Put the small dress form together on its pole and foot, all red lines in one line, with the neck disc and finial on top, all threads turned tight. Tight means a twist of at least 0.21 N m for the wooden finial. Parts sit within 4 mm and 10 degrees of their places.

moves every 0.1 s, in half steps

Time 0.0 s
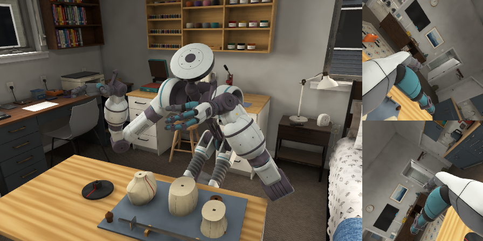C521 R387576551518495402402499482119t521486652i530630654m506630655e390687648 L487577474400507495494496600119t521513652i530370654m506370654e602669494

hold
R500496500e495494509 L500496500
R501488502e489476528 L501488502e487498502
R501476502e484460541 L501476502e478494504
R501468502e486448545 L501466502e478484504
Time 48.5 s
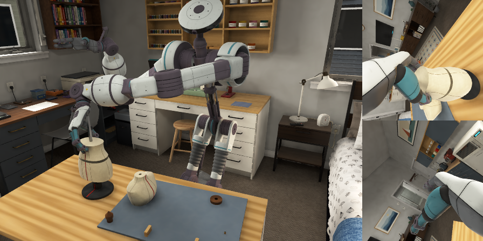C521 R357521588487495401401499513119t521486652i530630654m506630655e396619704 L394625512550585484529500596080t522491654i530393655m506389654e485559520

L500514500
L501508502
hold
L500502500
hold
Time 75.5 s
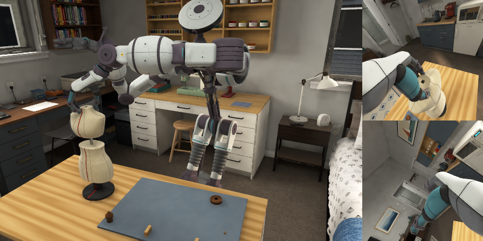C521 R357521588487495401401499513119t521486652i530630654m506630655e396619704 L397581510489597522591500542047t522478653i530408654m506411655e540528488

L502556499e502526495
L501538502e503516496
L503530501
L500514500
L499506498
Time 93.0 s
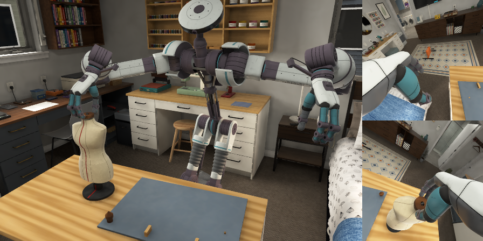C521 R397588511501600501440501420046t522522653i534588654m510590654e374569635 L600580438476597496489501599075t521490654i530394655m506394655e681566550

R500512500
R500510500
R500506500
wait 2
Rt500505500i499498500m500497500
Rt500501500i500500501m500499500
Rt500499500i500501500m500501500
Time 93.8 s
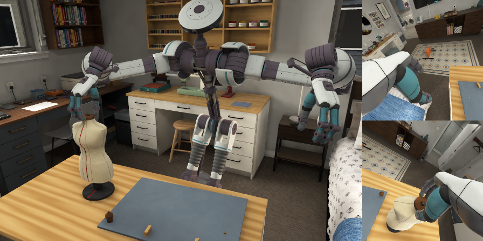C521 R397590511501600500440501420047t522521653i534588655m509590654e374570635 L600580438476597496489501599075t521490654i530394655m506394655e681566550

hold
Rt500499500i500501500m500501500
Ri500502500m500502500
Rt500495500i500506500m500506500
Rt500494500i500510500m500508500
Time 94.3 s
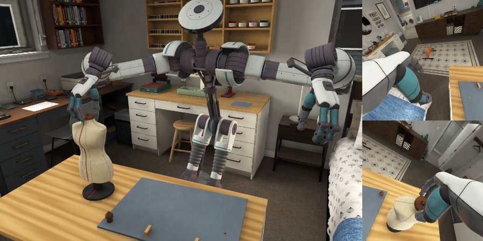C521 R397591511501600501440501420056t522517653i534593655m510595654e374570635 L600580438476597496489501599075t521490654i530394655m506394655e681566550

Rt500496500
Rt499500500
hold
hold
R500488500t500498500i500503500m499503500
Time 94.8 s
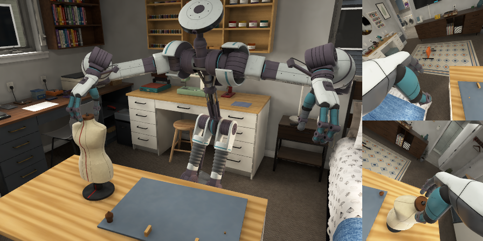C521 R397590511501600501440501420063t521516653i534600655m510599654e374570635 L600580438476597496489501599075t521490654i530394655m506394655e681566550

R500466500t500497500
R500438500500502500500
R503414501500506500500
R503396501500510500500
R502392499500512500500
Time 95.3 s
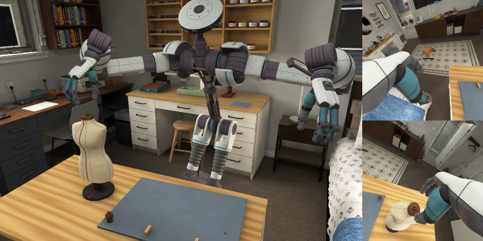C521 R397569511501600500436501423068t521513653i534602655m509602654e374561631 L600580438476597496489501599075t521490654i530394655m506394655e681566550

R500394500500516500500t500505500i500497500m500497500
R502394499500516500500t500506500i500495500m500495500
R502392499500516500500i500495500e512408474
R500392500501516502500t500504500i500495500m500496500e512380492
R502392499501518502500t500501500i500499500m501500500e518366500
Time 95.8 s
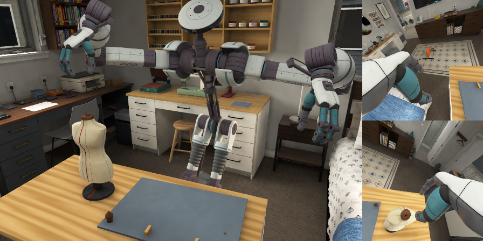C521 R397541510501600500425501434056t521520653i534596655m509596654e376538624 L600580438476597497489501599075t521490654i530394655m506394655e681566550

R506398495500522500500t500505500i500498500m500498500e529362499
R512426479500526500500t500501500m500498500e537378489
R520486459500530500500t500501500i500498500m500499500e539414470
R523544447500528500500t500505500i500496500m500497500e530464457
R520576446498524501500t500501500i500499500m500499501e519502453
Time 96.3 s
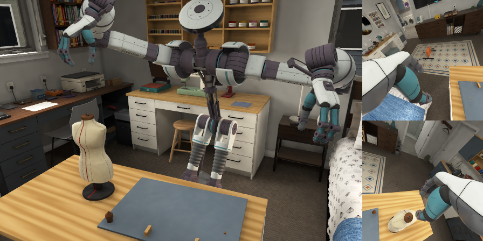C521 R402534502501600501411502455049t521524653i534593655m509594654e385512619 L600580438476597496488501599075t521490654i530394655m506394655e681566550

R520592450498518501500t500499500i500501500
R520594455498516501500m500501500
R521592456498516501500
R524592457498516501500
R522596458500518500500
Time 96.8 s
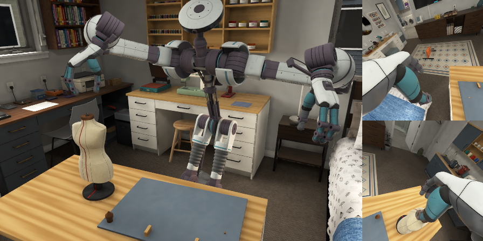C521 R408560490501600500405501470052t521522653i534594655m509595654e389521605 L600580438476597496489501599075t521490654i530394655m506394655e681565550

R517598458500518500500
R517600461500516500500
R515600466500516500500
R516600468498516501500
R515600471499516503500
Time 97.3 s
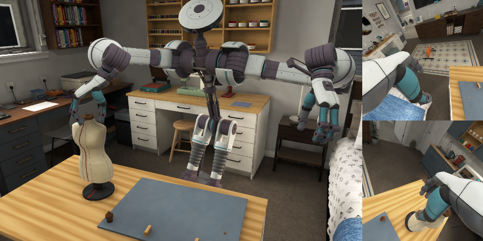C521 R412587480501600500401501486052t521522653i534594655m509595654e395534592 L600580438476597496489501599075t521490654i530394655m506394655e681565550

R516602472500516500500
R511602472500516500500
R511604472498516501500
R512602474498518501500
R514602473500518500500
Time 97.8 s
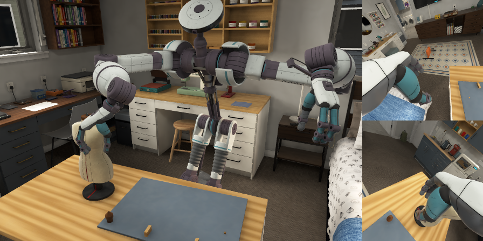C521 R416615473501600500400501502052t521522653i534594655m509595654e402548581 L600580438476597496489501599075t521490654i530394655m506394655e681565550

R515600471500516500500
R515602471499516503500
R515602471499516503500
R516600468498516501500
R515600466498516501500
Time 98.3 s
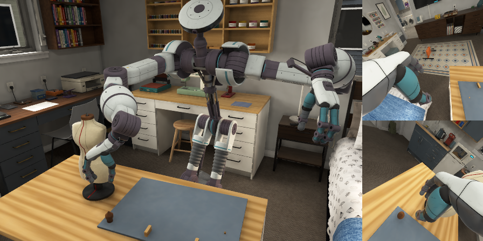C521 R420643465501600500402501518052t521522653i534594655m509595654e416564570 L600580438476597496488501599075t521490654i530394655m506394655e681565550

R516594468498516501500
R515582471498514501500e563562465
R512566474498510501500e558556472
R509554482498508501500e549542478
R506530488499506503500e536520487
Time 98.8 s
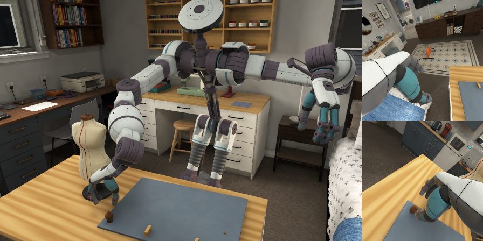C521 R423662458501600500404501529052t521522653i534594655m509595654e433579562 L600580438476597496489501599075t521490654i530394655m506394655e681566550

hold
hold
R497498499
hold
hold
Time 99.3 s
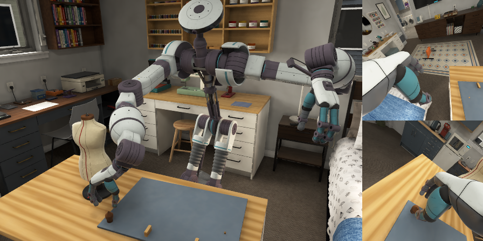C521 R423663458500600500404500529052t521522653i534594655m509595654e435580561 L600580438476597496489501599075t521490654i530394655m506394655e681566550

hold
R501512502
R502526504
R504544503
R503550501t500502500i500498500m500498500
R503546501t500505500i500495500m500495500
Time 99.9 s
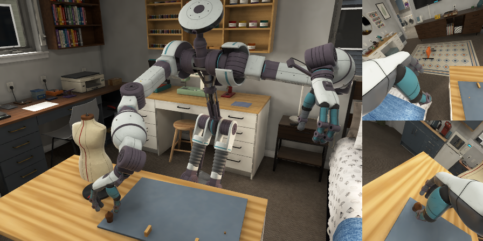C521 R424671459501600500404500529052t521522653i534594655m509594654e438584560 L600580438476597496489501599075t521490654i530394655m506394655e681566550

R501538502
R498526501t500504500i500498500m500499500
R500518500t500501500i500499500m500499500
R500508500t500502500i500498500m500499500
Rt500500499i500499500
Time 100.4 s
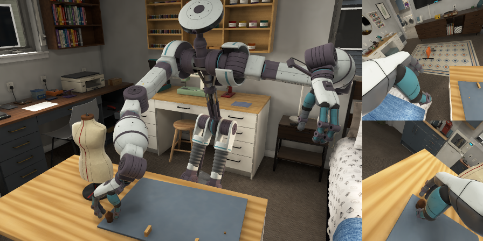C521 R424678459500600500404500529042t521527653i534589655m509590654e441587560 L600580438476597496489501599075t521490654i530394655m506394655e681566550

R500500500t500501500i500498500m500499500
Rt500504500i500495500m500496500
Ri500494500m500495500
Rt500504500i500494500m500495500
Rt500504500i500494500m500495500
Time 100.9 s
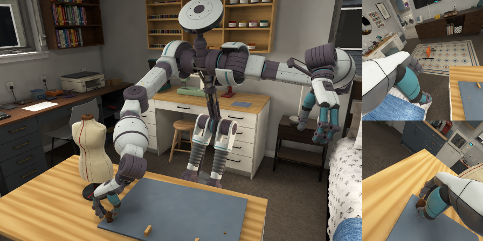C521 R424678459500600500404500529032t522531653i534582655m509584654e441587560 L600580438476597496489501599075t521490654i530394655m506394655e681566550

Rt500504500i500494500m500495500
Rt500504500i500494500m500495500
Rt500499500i500499500m500495500
Rt500501500i500498499m501500500
Rt500506499i499496499m500499499
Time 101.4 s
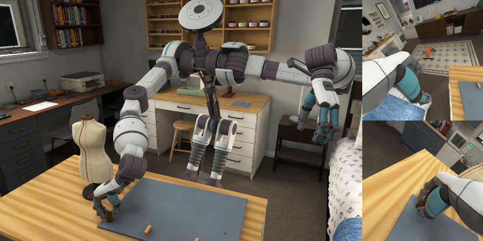C521 R424678459500600500404500529025t522532654i534577655m509579655e441587560 L600580438476597496489501599075t521490654i530394655m506394655e681566550

Rt501511498i499494499m500498499
Rm499497499
Rt501511497i499493498m500495498
hold
hold
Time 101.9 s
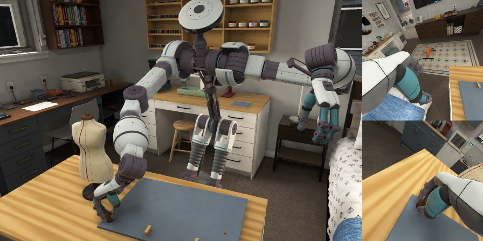C521 R424678459500600500404500529023t521534653i534576655m509579654e441587560 L600580438476597496489501599075t521490654i530394655m506394655e681566550

R500478500t501511498
R500452500
R498422501500498500500t501512498i499493498
R498404505502496499500t502513497m499495499
R495394509502490499500t502514497i499492498
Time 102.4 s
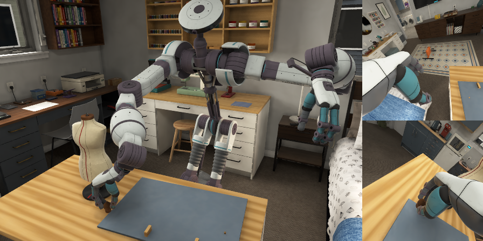C521 R424663459500600500404500528022t521534653i534576655m509579654e433579562 L600580438476597497489501599075t521490654i530394655m506394655e681566550

R492396515499482498500m500494498
R489400523499472498500e418444542
R484402528502466499500e420444550
R484410530502464499500
R484416530501464497500
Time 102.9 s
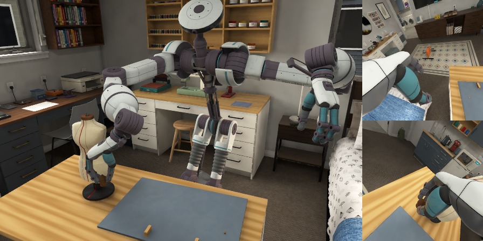C521 R421636465499600499400499502022t521535653i535576655m509579654e412563573 L600580438476597497489501599075t521490654i530394655m506394655e681566550

R485420529501464497500
R485420529502464499500
R485420529502464499500
R484420530502464499500
R484420530501462497500
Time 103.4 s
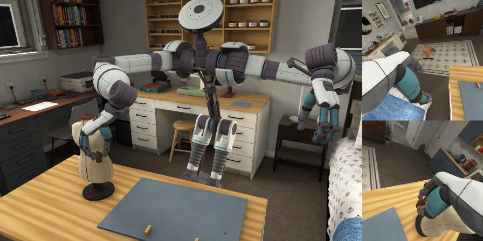C521 R416615473500600500405500468022t521535653i535576655m509579654e397549587 L600580438476597497489501599075t521490654i530394655m506394655e681566550

R485422529501462497500
R484420530500464500500
R484420530500464500500
R485420529501464497500
R484422528501464497500
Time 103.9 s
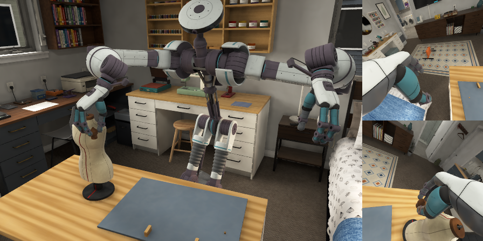C521 R412593481500600500422500438022t521535653i535576655m509579654e386538604 L600580438476597496489501599075t521490654i530394655m506394655e681566550

R484424530501464497500
R483428533500464500500
R480438536500464500500
R477448540501464497500
R474462546501464497500
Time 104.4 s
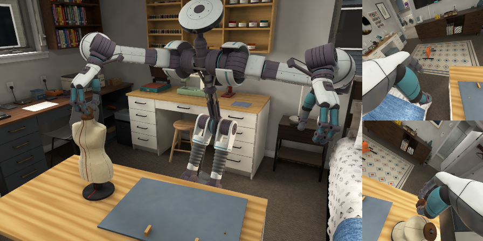C521 R407575490500600500448500415022t521535653i535576655m509579654e379533620 L600580438476597497489501599075t521490654i530394655m506394655e681566550

R470478552502464499500t503514496i498492497
R467496560502464499500
R465510566499464498500
R467518560499470498500
R472516552501476497500
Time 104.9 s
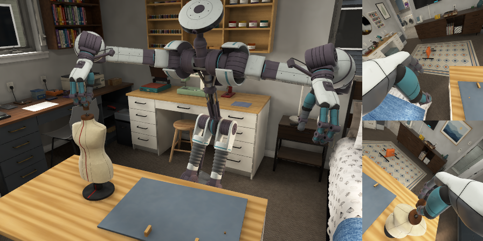C521 R398574506499600500478500403022t522535653i534576655m509578654e372538640 L600580438476597496489501599075t521490654i530394655m506394655e681566550

R480514536501482497500
R486510522502488499500
R494506510502492499500
hold
hold
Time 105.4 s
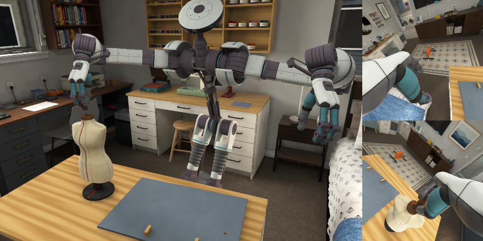C521 R395576511500600500489500401022t522535653i534576655m509578654e370541647 L600580438476597496489501599075t521490654i530394655m506394655e681566550

hold
R503502501
R504506500
R508508498
R507508497
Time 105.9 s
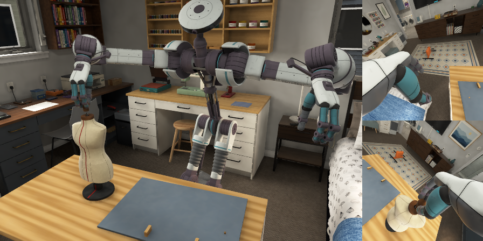C521 R396577511500600500488500401022t522535653i534576655m509578654e370541647 L600580438476597496489501599075t521490654i530394655m506394655e681566550

R504508498
R500510500
R500510500
R500510500
R500510500
